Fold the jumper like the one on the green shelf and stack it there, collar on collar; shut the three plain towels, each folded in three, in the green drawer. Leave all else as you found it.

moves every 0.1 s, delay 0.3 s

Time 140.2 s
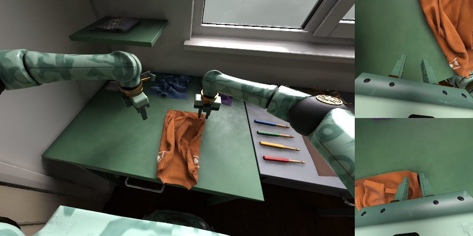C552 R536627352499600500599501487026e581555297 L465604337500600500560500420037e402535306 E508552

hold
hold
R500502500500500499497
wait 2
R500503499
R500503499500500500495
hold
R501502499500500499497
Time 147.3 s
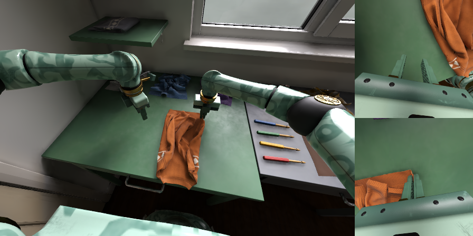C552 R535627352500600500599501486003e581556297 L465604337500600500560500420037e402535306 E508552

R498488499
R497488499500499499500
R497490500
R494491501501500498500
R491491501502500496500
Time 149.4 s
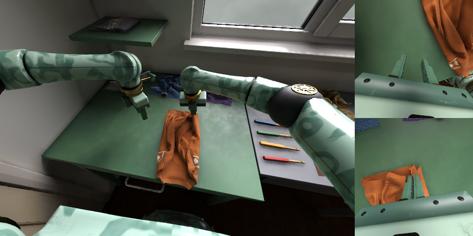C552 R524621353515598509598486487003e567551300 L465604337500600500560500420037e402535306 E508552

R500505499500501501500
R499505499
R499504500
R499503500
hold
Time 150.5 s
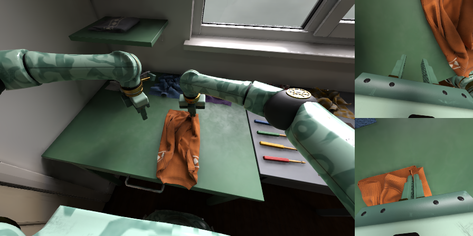C552 R523625353515599508598487486003e566553300 L465604337500600500560500420037e402535306 E508552

hold
hold
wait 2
R496498500
R492497501
R490494501501500499500
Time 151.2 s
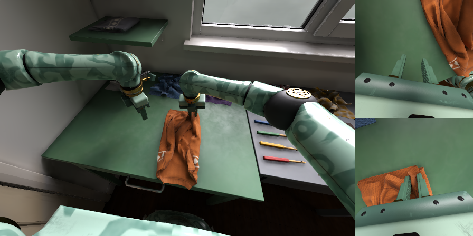C552 R523625353515599508598487486017e566553300 L465604337500600500560500420037e402535306 E508552

R491492501
R494489500
R497487499
R499484498
R499482498
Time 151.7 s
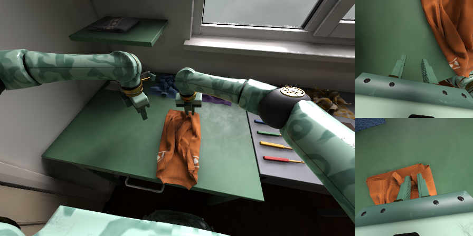C552 R519622354515598509598486486017e562552300 L465604337500600500560500420037e402535306 E508552

R499485498
R499489499
R500494499
R500497499
hold
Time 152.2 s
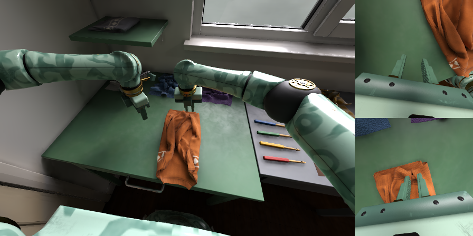C552 R518614353515598509598486486017e563548301 L465604337500600500560500420037e402535306 E508552

hold
B499500500
B492504500
B481509500
B473512500
B474511500
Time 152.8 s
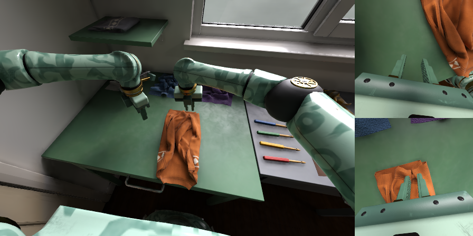C552 R518613353515598509598486486017e563547301 L465605337500600500560500420037e402535305 E508552

R501500500 B483507500
hold
hold
hold
R499498498500499500500
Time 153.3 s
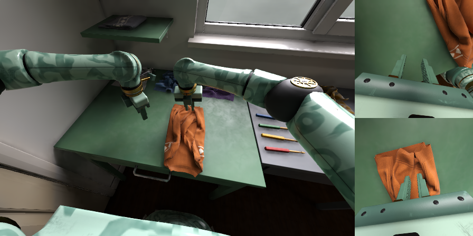C551 R518613354516598509598486486017e564547302 L465604337500600500560500420037e402535307 E508552

hold
hold
hold
hold
R501499498
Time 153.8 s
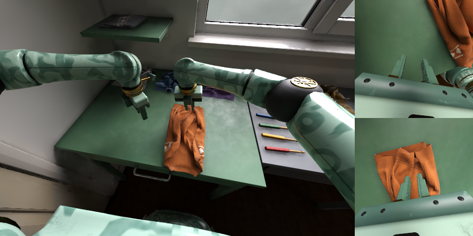C552 R518613353515598509598486487017e564547301 L465604337500600500560500420037e402535306 E508552

R504497495500497501500 L503500496500502500500
R508494490500493501504 L505500493500504499503
R513492484499489502500 L508499489501506499500
R516491480499486502504 L510499486501508499500
R517491478499484503500 L512500485501509499500
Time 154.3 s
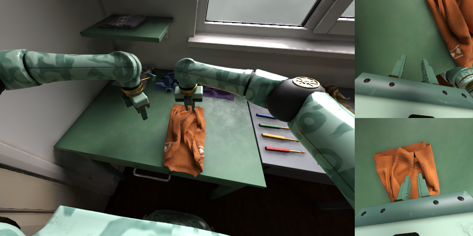C552 R519613352515598509598486489017e566547301 L466605336500600500559499420037e402535306 E508552

R517491476499484503503 L512501485501509499500
R515493476498484503500 L512501484501509498500
R513494476498484502500 L511501484501508498500
R512495476499484502500 L510502485501508499500
R510495476499484503505 L510502484501509499500
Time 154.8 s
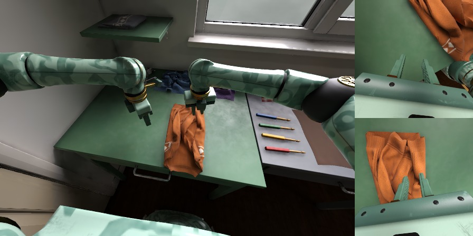C552 R527609342508599511599491514026e584545298 L471605329502600501547500412040e403536306 E508552

R507497477498484503500 L511502484501509499500
R505497477498484502500 L511502484501509498500
R503498477499484502500 L510502485501509498500
R500499477499484502504 L509502484501509499500
R498500477499485502500 L509502484501508499500
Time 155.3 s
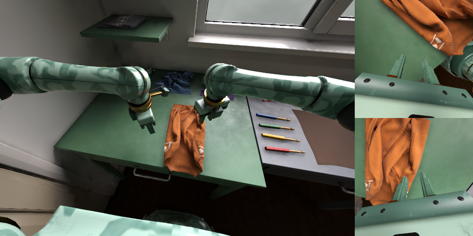C552 R533606330499599510590496543031e598546293 L477606321505600502532501405040e404538307 E508552

R497501478500484500500 L509503485501507499500
R496502478501484499500 L509503485501507499500
R496503477501484499500 L509504484501507499500
R496504477501484500500 L509505484501507499500
R496505477501484500504 L509505484501507499500
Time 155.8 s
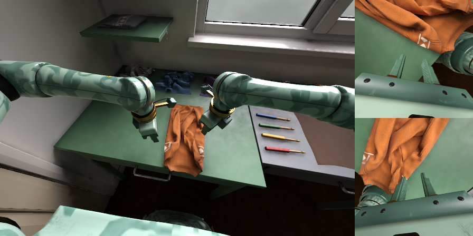C552 R533606318493599508574499568035e605548289 L482607313508600503517502401040e407540309 E508552

R496505476502484500500 L509505484501507499500
R495506476502484499500 L509505484501507499500
R494508476501485499500 L508506484501507499500
R493509476501484500500 L508506484501507499500
R493510476501484500500 L508506484502507499500
